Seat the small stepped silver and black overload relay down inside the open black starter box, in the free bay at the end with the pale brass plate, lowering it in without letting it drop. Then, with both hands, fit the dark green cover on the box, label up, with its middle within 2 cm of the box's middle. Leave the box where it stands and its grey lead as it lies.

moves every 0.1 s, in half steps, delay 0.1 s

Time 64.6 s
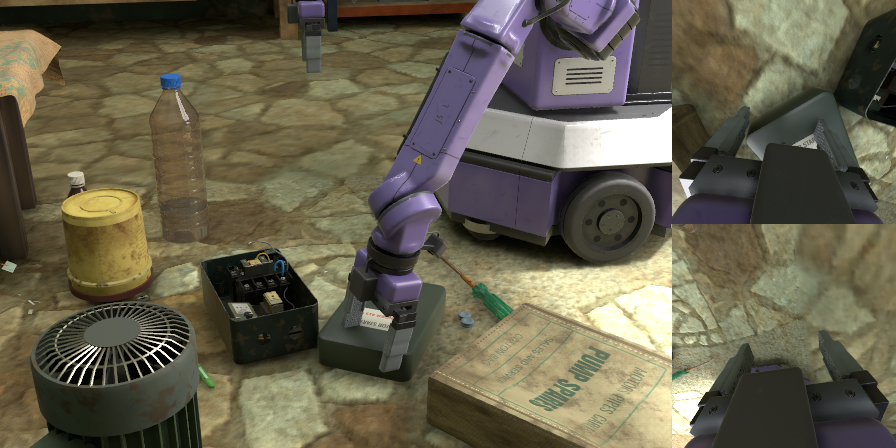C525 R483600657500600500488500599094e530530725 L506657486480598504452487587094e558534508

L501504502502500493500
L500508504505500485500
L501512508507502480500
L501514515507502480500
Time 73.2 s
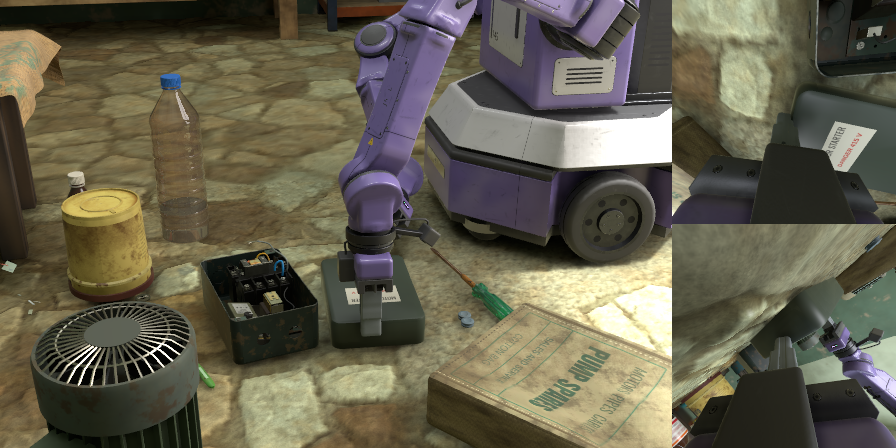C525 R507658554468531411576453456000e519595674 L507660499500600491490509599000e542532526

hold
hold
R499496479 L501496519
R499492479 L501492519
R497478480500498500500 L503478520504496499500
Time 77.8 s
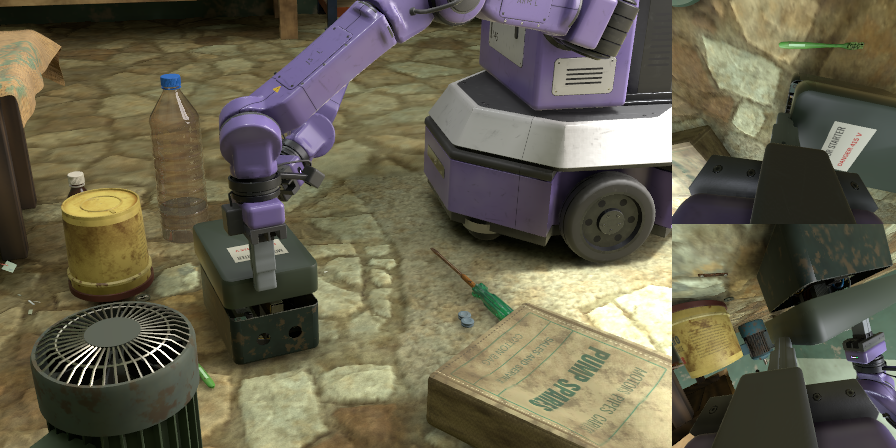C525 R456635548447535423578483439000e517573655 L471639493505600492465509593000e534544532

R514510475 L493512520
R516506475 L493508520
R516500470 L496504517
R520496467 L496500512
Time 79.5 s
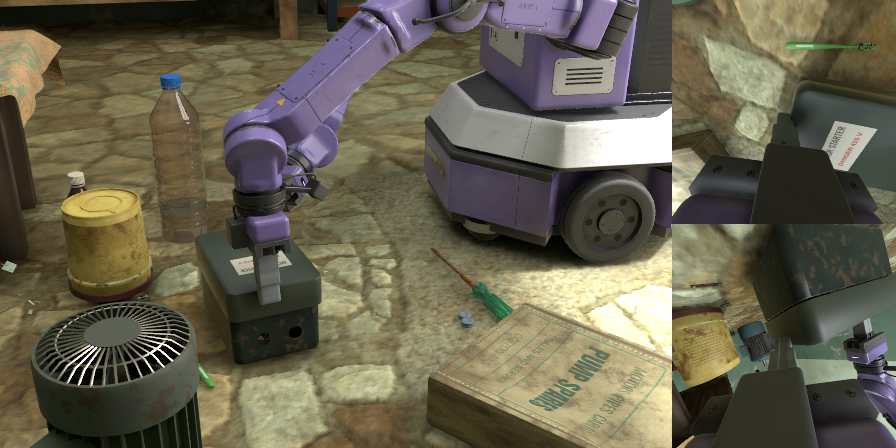C525 R457638544447535423577483439000e520577651 L472641490504600492465509593000e534546530

R517504478 L490506523
R517506477 L491508523505504502500
R517506477 L491510523
R517504477 L491508523
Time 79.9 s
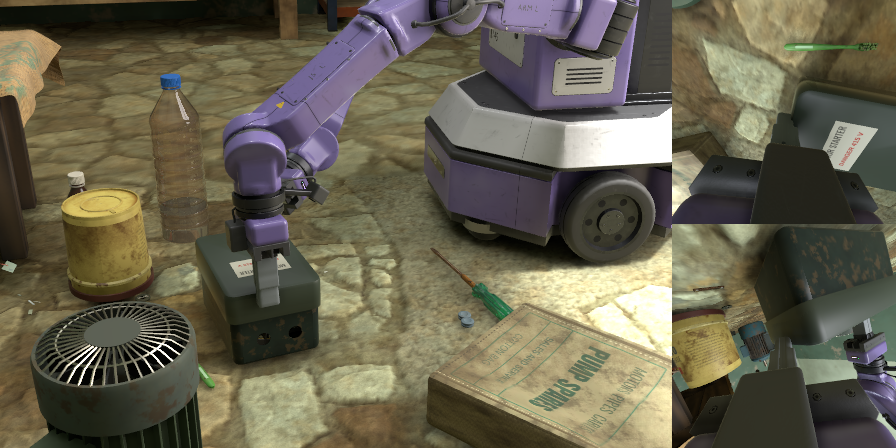C525 R457639545447535423577483439000e520579651 L472643490504600492466509594000e534547530

R517500477 L491506523
hold
R517500478
hold
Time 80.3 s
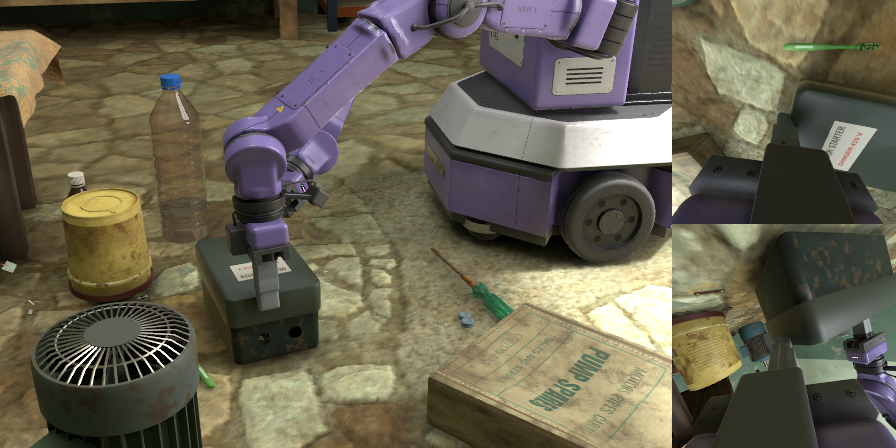C525 R457640544447535423577483439000e521580651 L472644490504600492465509593000e534548530

hold
R515498488 L493500511
R513496499 L496498501
R509496507 L499498492
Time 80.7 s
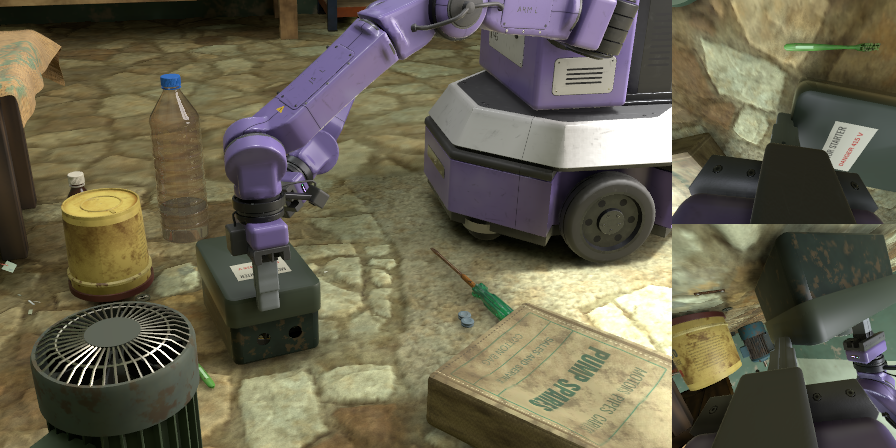C525 R457640545447534422578483440000e520580652 L472644490504600493466508594000e534548529

R505494513 L503496484
R500488522 L505492479
R494476528 L508484476
R488452541 L508464476
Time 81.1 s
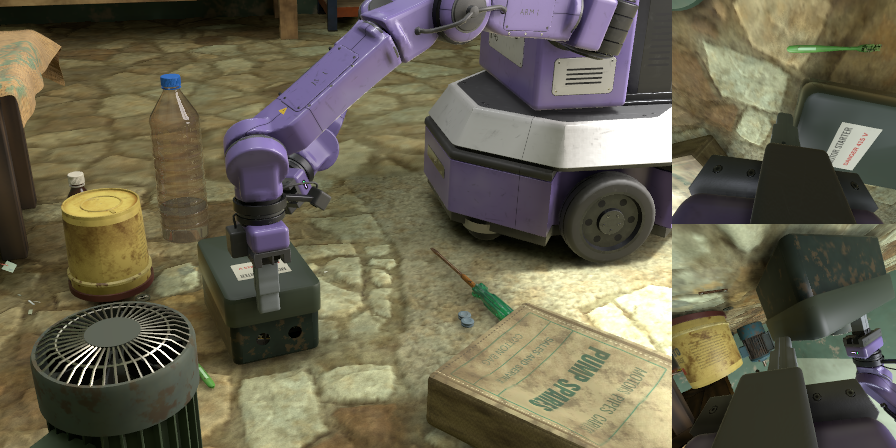C525 R457639548448534421578482441000e518578656 L472643487503600494467506594000e535549527

R484432549 L509442473
R484426549 L507436480
R489438538 L506446487
R494462524 L504466494
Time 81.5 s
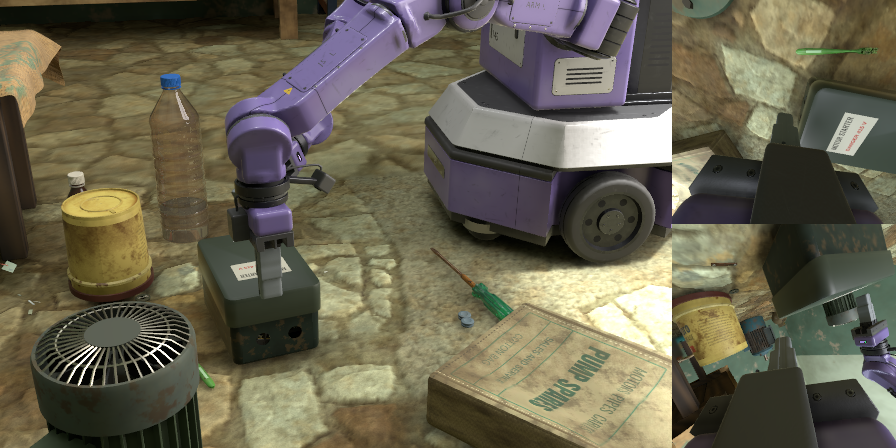C525 R455628555448534421578482441000e513568663 L474634483503600494467506594000e537544526

hold
hold
hold
R503496507 L515502507
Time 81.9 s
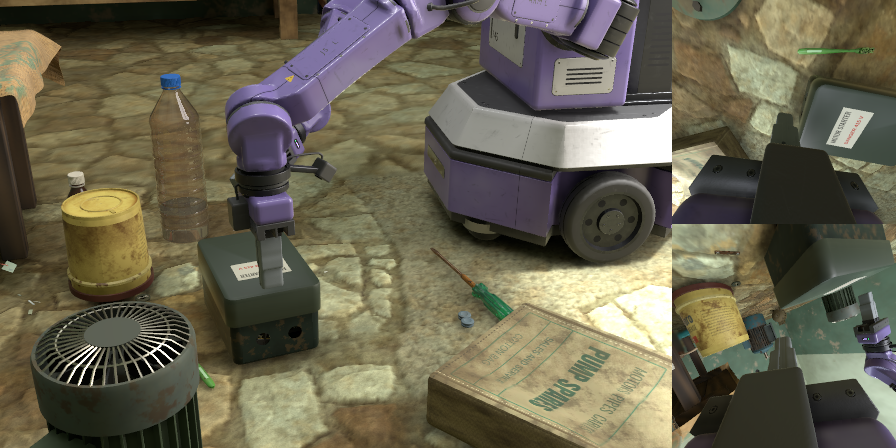C525 R454625557449534421578482441000e512563666 L474631483503600494467506594000e538542526

R509490518 L535502514502502499540
R516482537 L569504529503506501540
R522476552500500500540e493444539 L597508542503510503540
R525472565500500500540e497428542 L622512556505510502513
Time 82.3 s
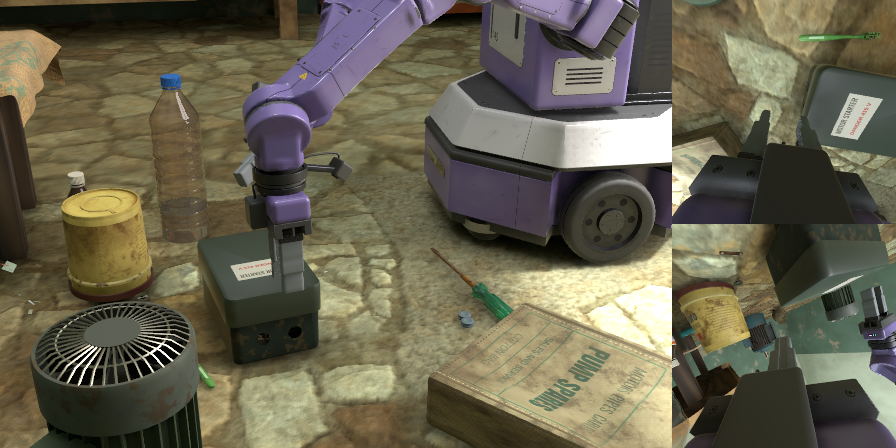C525 R456623561448534421578482441000e511561669 L481632486503600495469505595049e540535526

R529470570500500500540e501426547 L635514562505512502500
R530468574500500500511e504432554 L640518564504512500500
R530468574e506442562 L639524563504512500500
R530468572e508450566 L635530562504512500500
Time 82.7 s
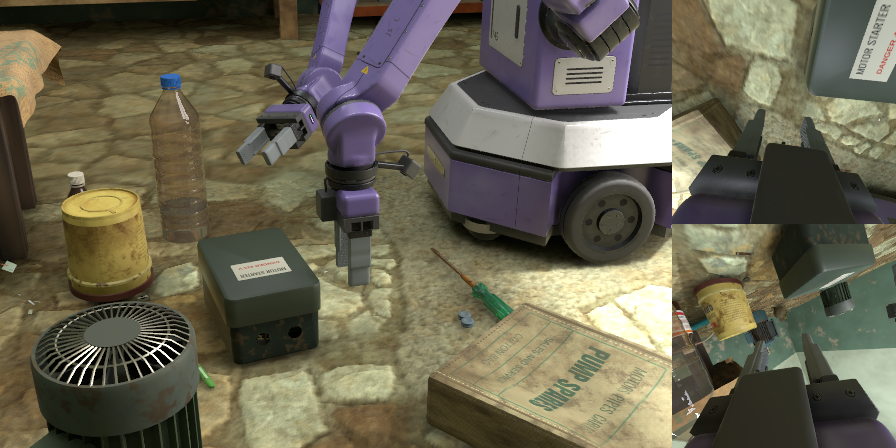C525 R462617575448533421578482441050e511546680 L507635498500600497476502597052e553516527

R527470567e509460563 L630538562504510499500
R522476554e509470552 L626546561502510499500
R514484537 L619554560502510499500
R508492521 L611560556502510499500
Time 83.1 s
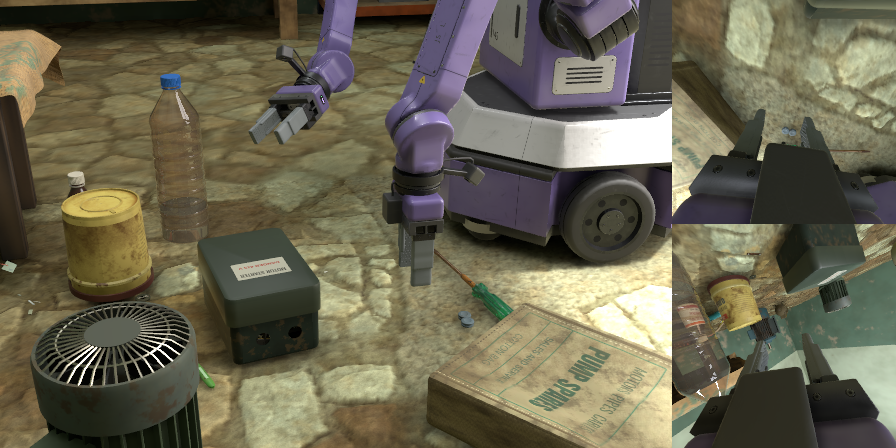C525 R465613584448534421578482441050e512541688 L526642508500600499482501598052e558511527

L598564550502508499500
L580568540499506498500
L558566529499504498500
L535552519
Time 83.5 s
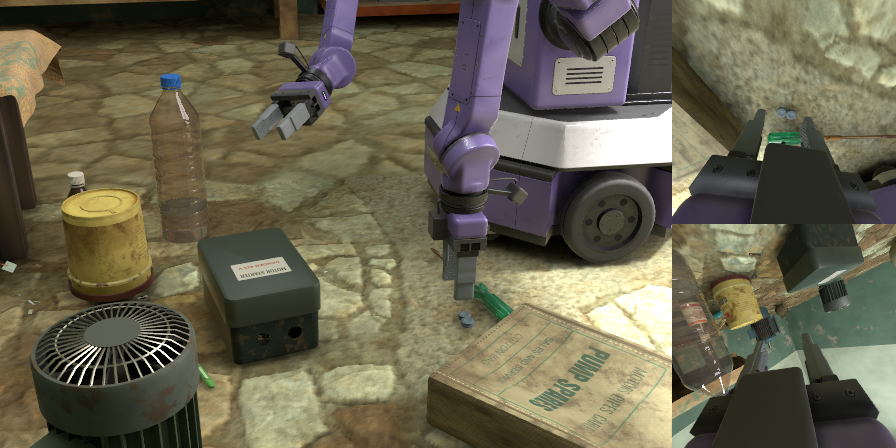C525 R466612586448534421578482441050e513540691 L542653516500600499486501599052e556514526

L519534510
L508518503
L503510501
hold
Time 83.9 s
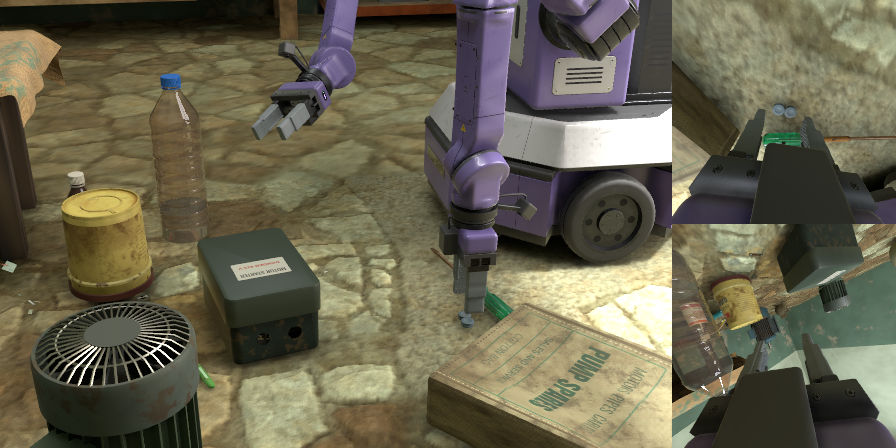C525 R466612586448534421578482441050e513540691 L546659518500600499487501599052e551521524

hold
hold
L500516500500502500500
L498530501500504500500
L498540501
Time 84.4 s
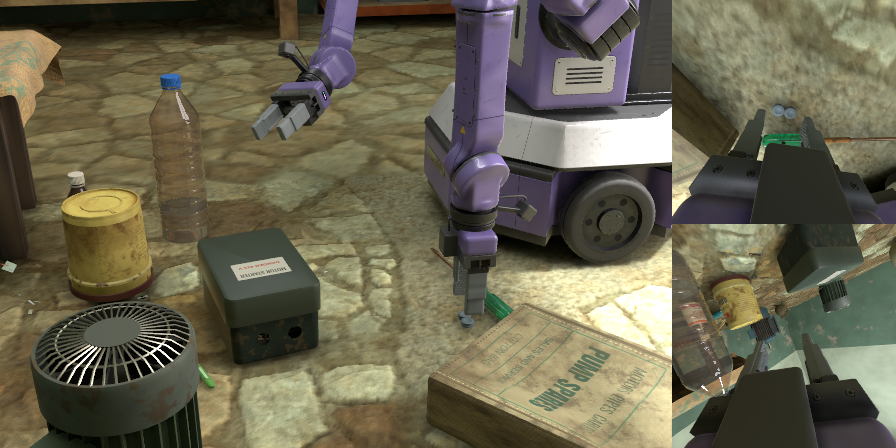C525 R466612586448534421579482441050e513540691 L546661518500600499488501599052e549523523

L499536503
L500526500
L500518500
hold
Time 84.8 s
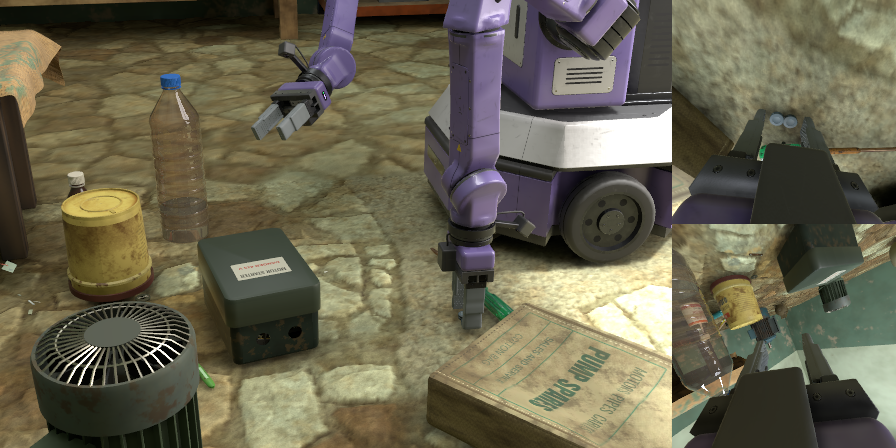C525 R466613586448534421578482441050e513540691 L545666518500600499489501599052e547527522

L500504500
hold
L500500500500500500485
hold
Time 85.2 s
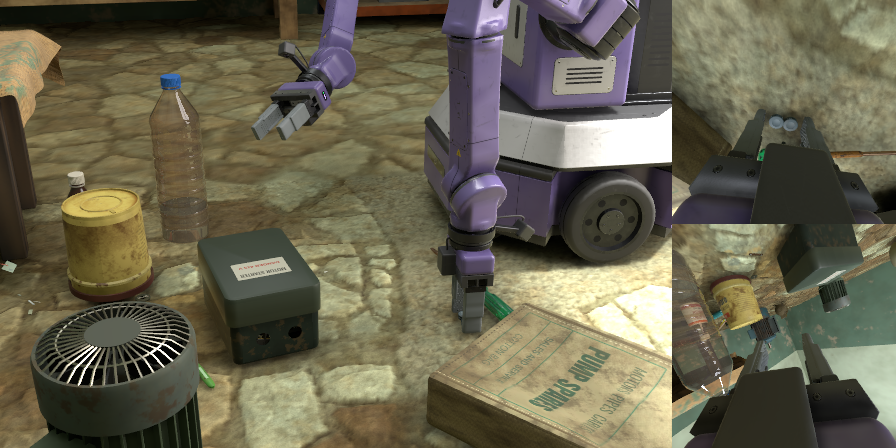C525 R466612586448534421579482441050e513540691 L545667518500600499489501599052e546529522

hold
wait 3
L500498500
L500496500
L497496497500496500500
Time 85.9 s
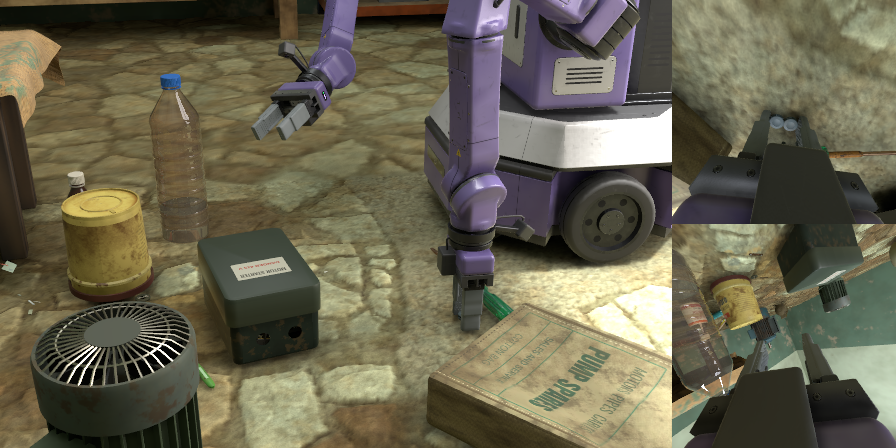C525 R466613586448534421579482441050e513540691 L545667518500600499489501599038e547528522

L491498493500490500500
L482500486501482502500
L473500480500472500500
L465500475500464500500
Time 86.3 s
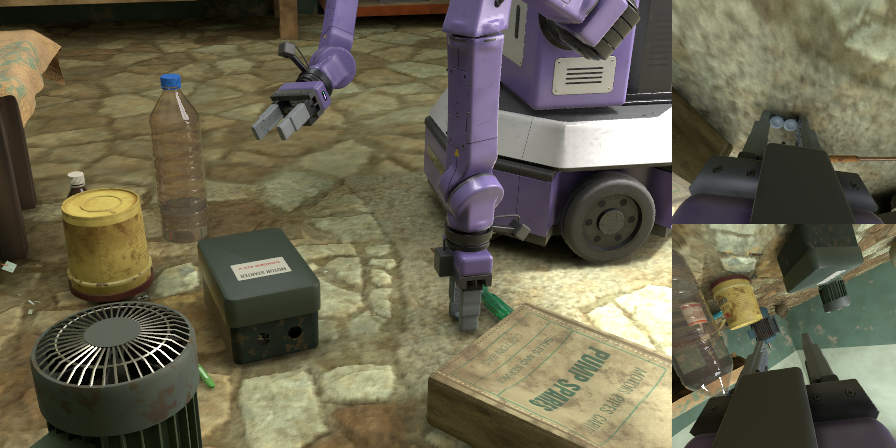C525 R466612586448534421579482441050e513540691 L544667516500600499482501598038e547528522

L457498471500458500500
L454500468500454500500
L453500466500452500500
L453500466500452500500
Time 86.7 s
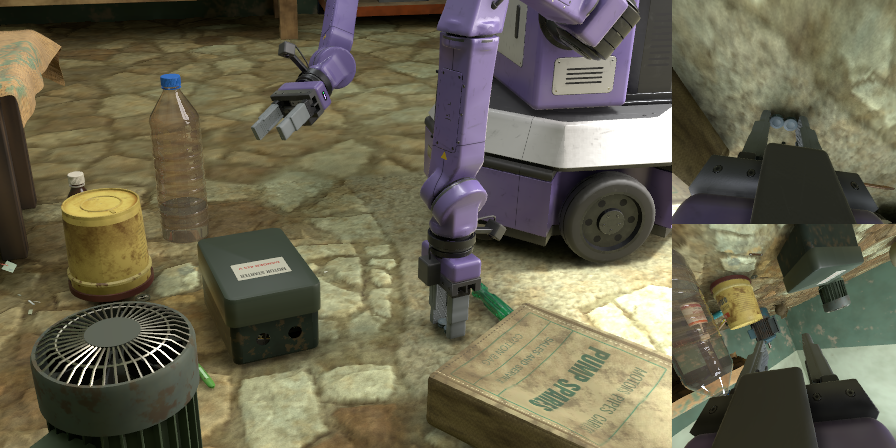C525 R466612586448534421578482441050e513540691 L535667510501600499454501589038e547530521

L453498466500454500500
L453498466500454500500
L453500466498454501500
L453500466498452501500
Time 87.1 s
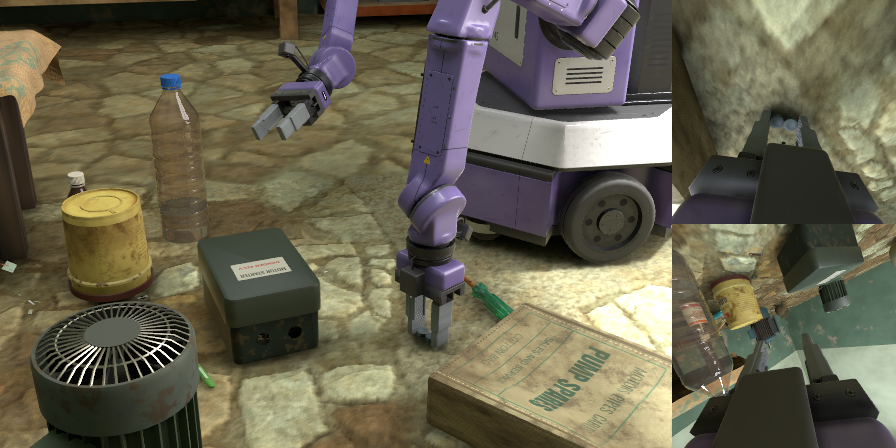C525 R466612586448534421578482441050e513540691 L527667505501600500431501572038e545532522

L453500466500452500500
L453500466500452500500
L454500468501454502500
L459500471499458503500
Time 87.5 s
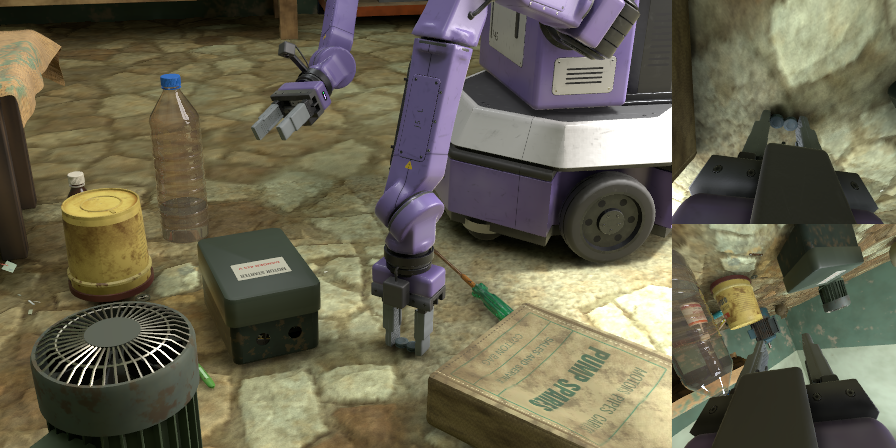C525 R466613586448534421578482441050e513540691 L519667499501600500413501549038e542535523

L462498474498462501500
L471500479500472500500
L480500486500480500500
L491502493
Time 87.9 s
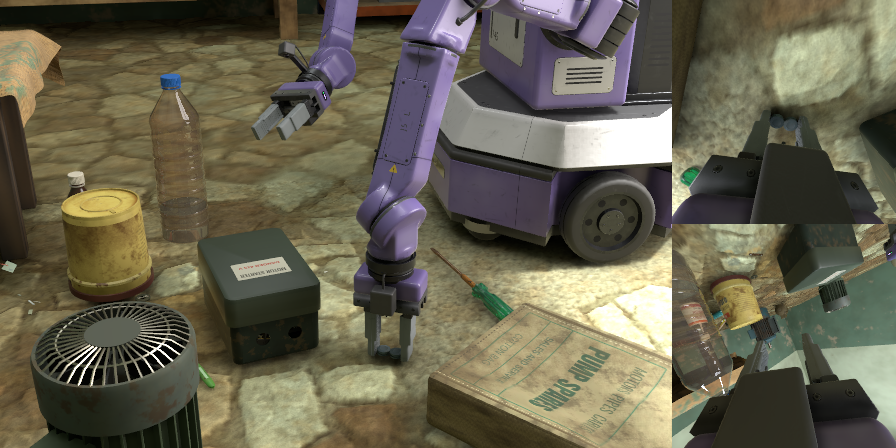C525 R466612586448534421579482441050e513540691 L514667495501600500405501532038e540538525

L497502497
hold
hold
hold
L500500500500500500510
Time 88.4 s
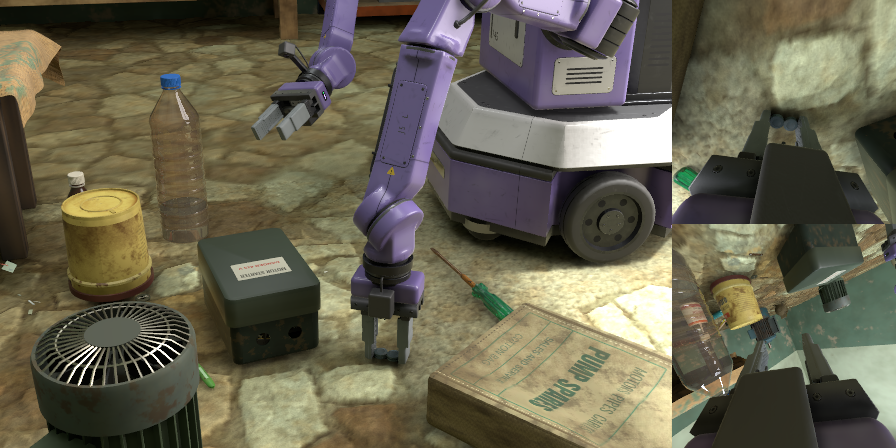C525 R466612586448534421579482441050e513540691 L513667494501600500405501530038e539539525

hold
hold
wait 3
L500496500
L500486500
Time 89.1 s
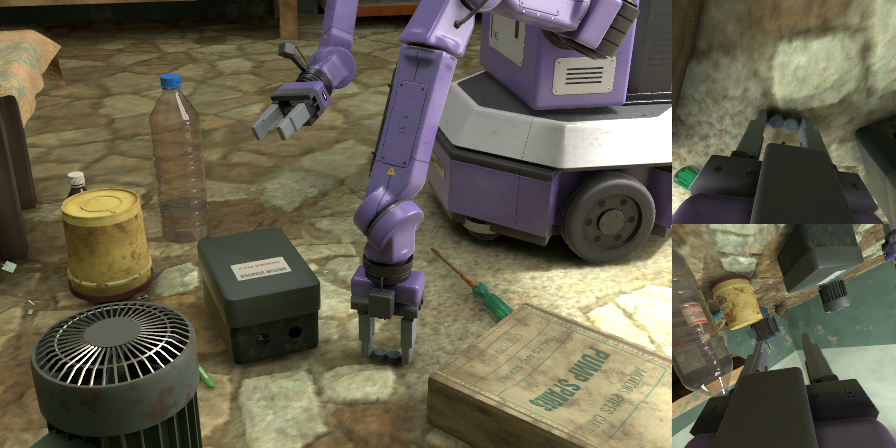C525 R466613586448534421579482441050e513540691 L513667494501600500405501530048e539539525

L500476500
L500478500
hold
L500496500
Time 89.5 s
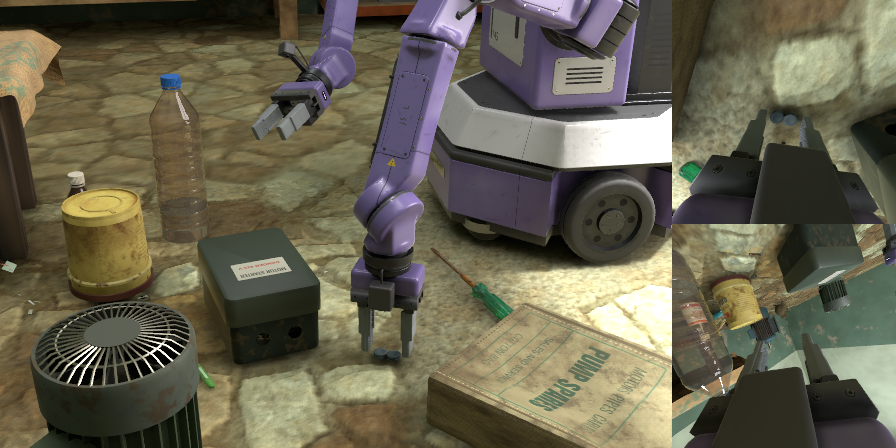C525 R466612586448534421579482441050e513540691 L513664494501600500405501530048e540536525

hold
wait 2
L509490507500498500497
L523480515500492500500
L543466529500484500500
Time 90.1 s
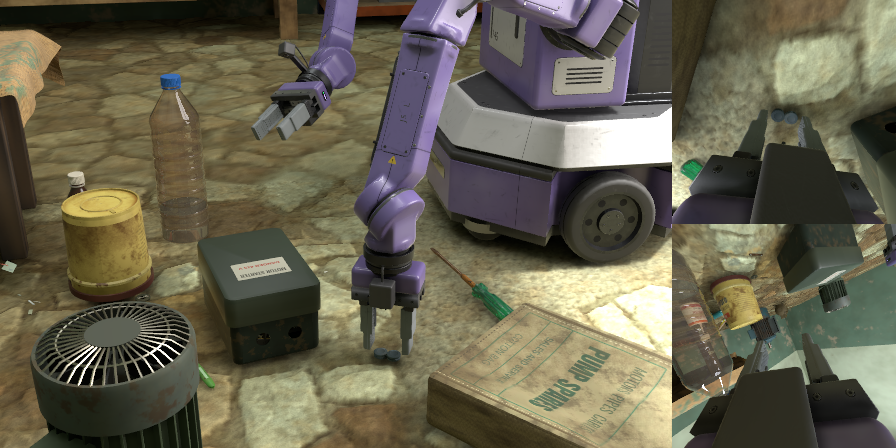C525 R466613586448534421579482441050e513540691 L514663495501600500404501530045e540535525

L564458540500476500500
L583462554500468500500
L596472562500460500500
L603484568500454500500
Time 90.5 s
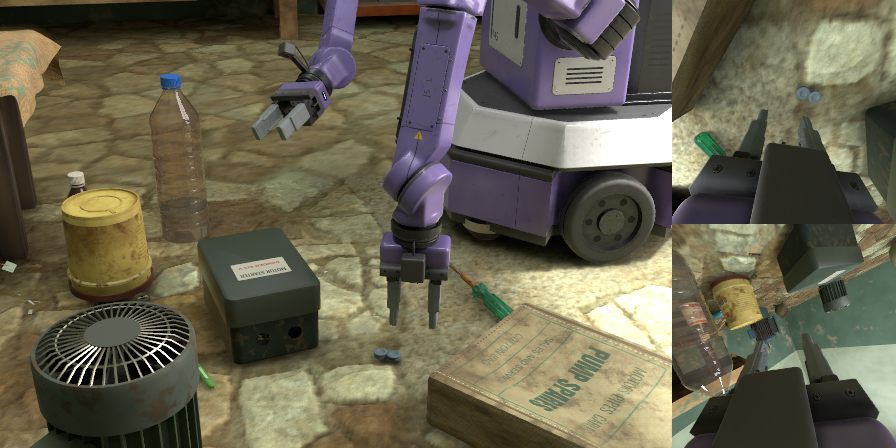C525 R466612586449534421579482441050e513540691 L525657502500600499401500515045e544526528

L607492568502452499500
L608498570501450497500
L607502568501450497500
L597506564499456498500
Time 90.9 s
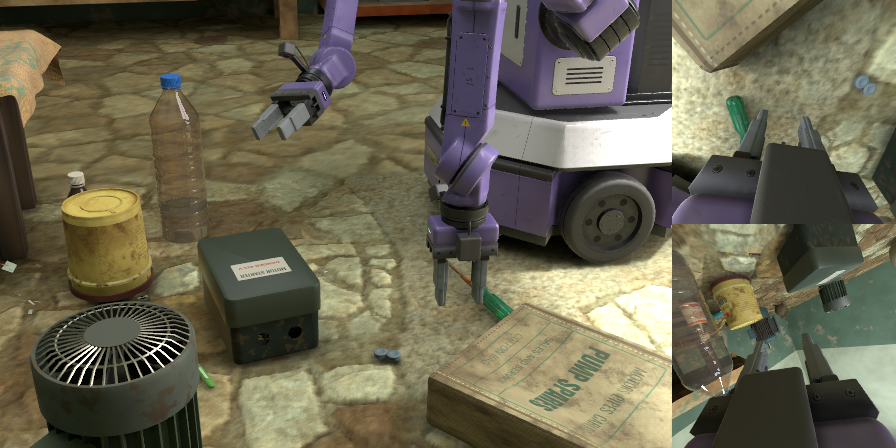C525 R466613586449534421579482441050e513540691 L546655516501600500402500482045e552517526

L583508554500464500500
L557510538500476500500
L535510523502486499500
L517508511
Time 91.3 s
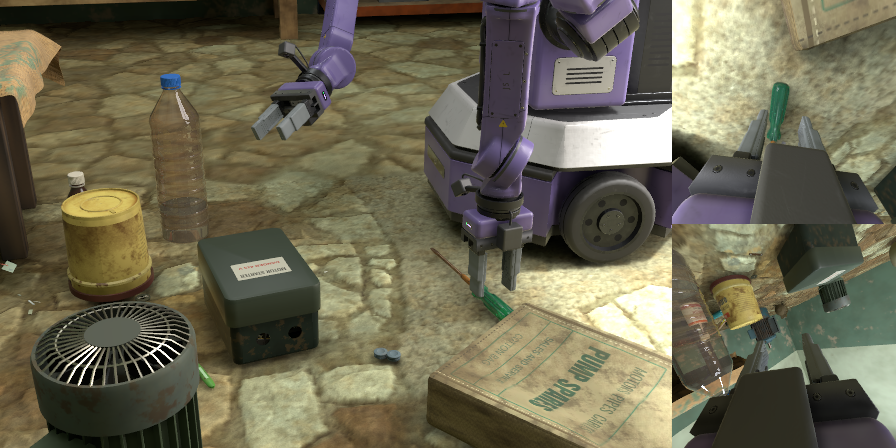C525 R466612586448534421579482441050e513540691 L557657523500600500406500466045e558518519

L510506505
L505504502500498500500
hold
L500500500
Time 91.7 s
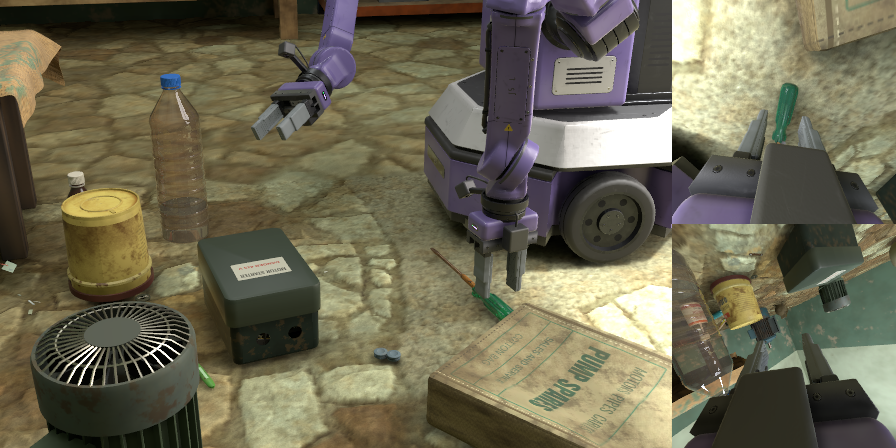C525 R466612586448534421578482441050e513540691 L558658524501600500407501464045e559519517

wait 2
L499516498
L499534498
L502544499
L502542499
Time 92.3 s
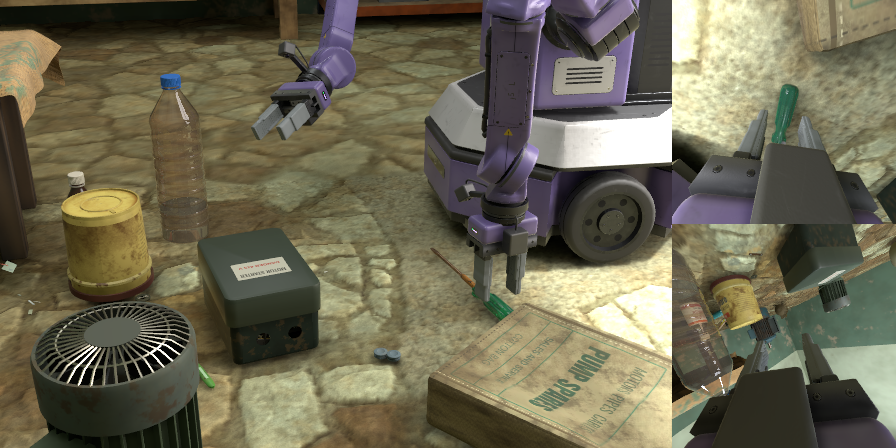C525 R466612586448534421579482441050e513540691 L558660524501600500407501463045e559522515

L500530500
L500520500
hold
L500504500
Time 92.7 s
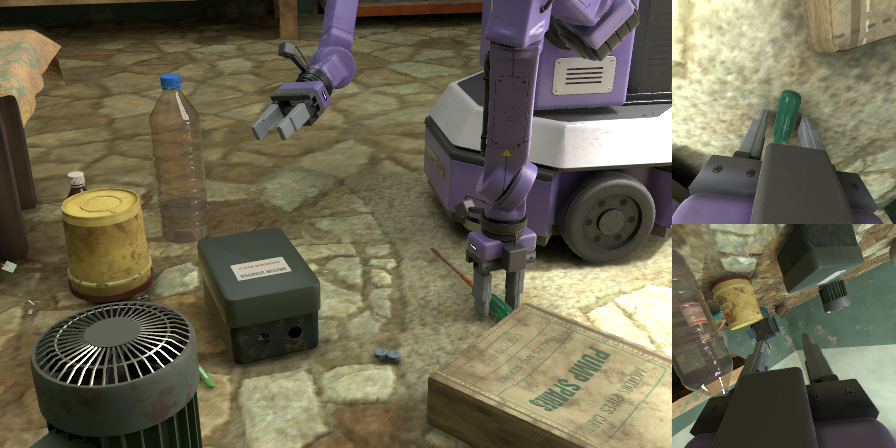C525 R466612586448534421579482441050e513540691 L559667524501600500407501463045e558529511

hold
hold
L500500500500500500474
hold
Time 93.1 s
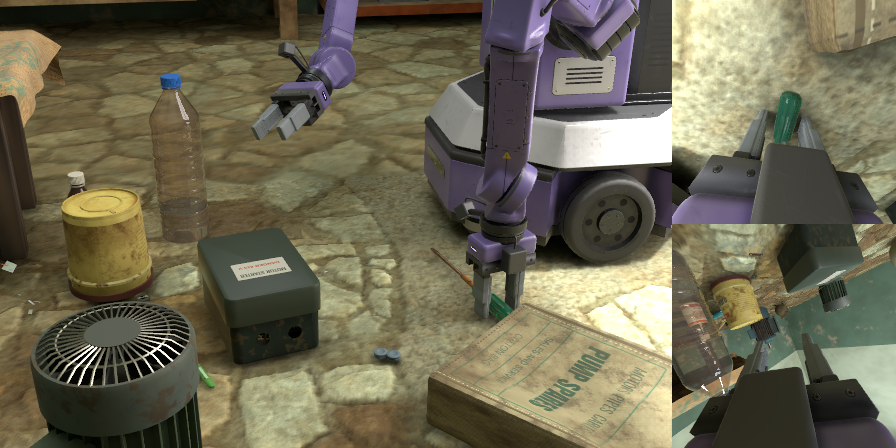C525 R466612586448534421579482441050e513540691 L558667524501600500407501463028e558529511

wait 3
L500500500500500500494
hold
hold
L497496499500498500500
L497492497500494500500
L493488492500486500500
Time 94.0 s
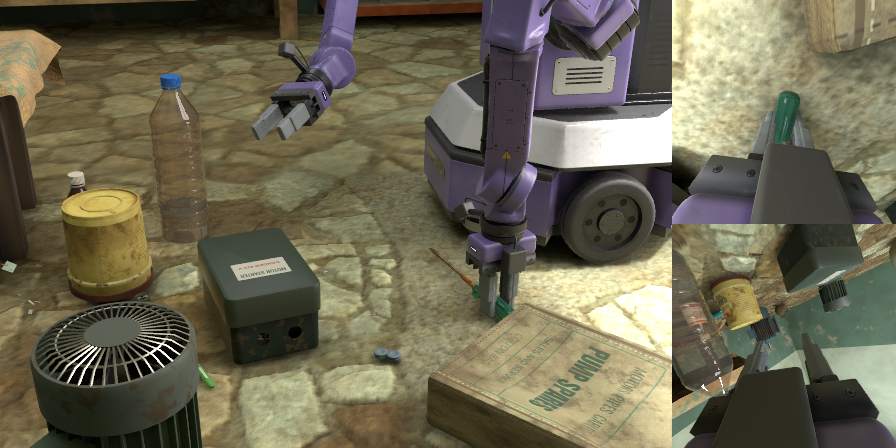C525 R466613586448534421578482441050e513540691 L558666524501600500407501462025e558528511

L489486487500478500500
L485488482500470500500
L482490481500464500500
L481492479500460500500
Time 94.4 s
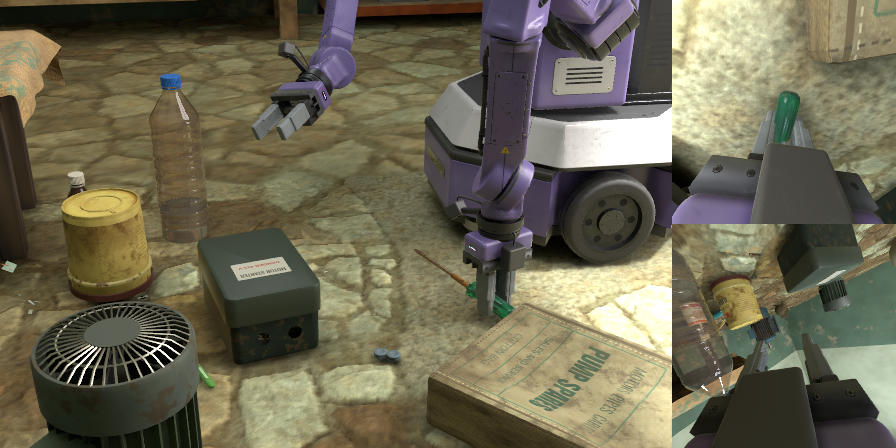C525 R466612586448534421579482441050e513540691 L556665521501600500415501448025e558526513

L481494477500458500500
L480496476500458500500
L479498474500456500500
L479498472500458500500
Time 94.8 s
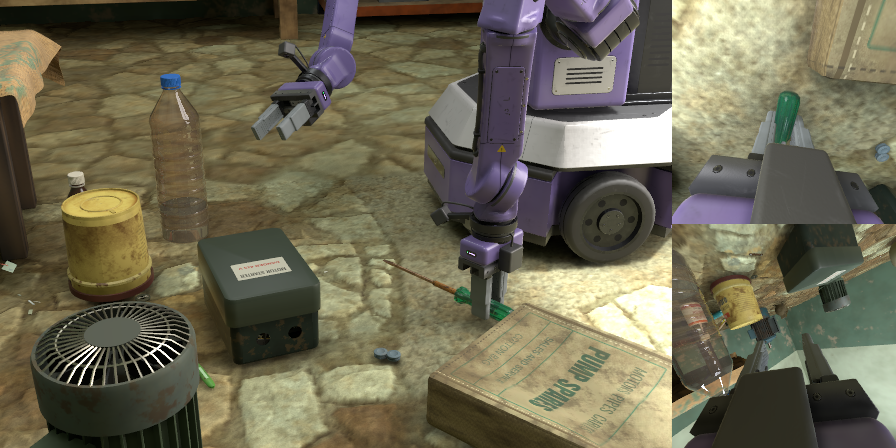C525 R466613586448534421578482441050e513540691 L553664517501600500431501428025e556525515

L480498469500458500500
L480500465501458502500
L481502462501458502500
L481504462500462500500
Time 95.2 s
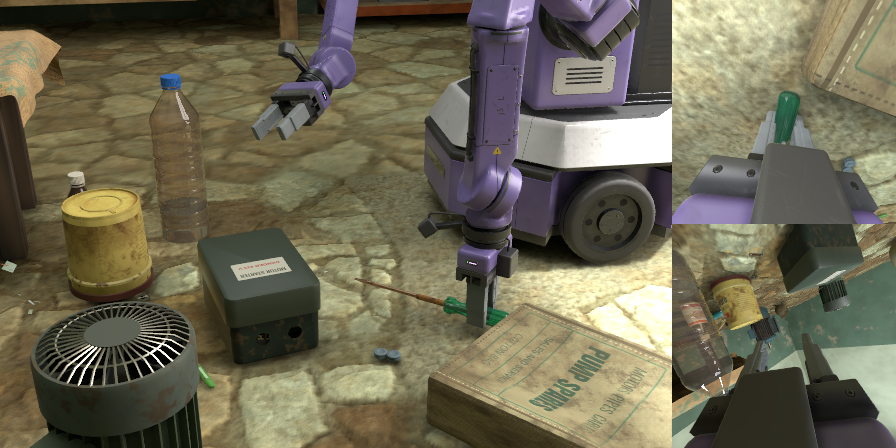C525 R466612586448534421579482441050e513540691 L549664511500600501452501412025e553525517

L483506466498466501500
L487510473498474501500
L493512481500482500500
L496510489
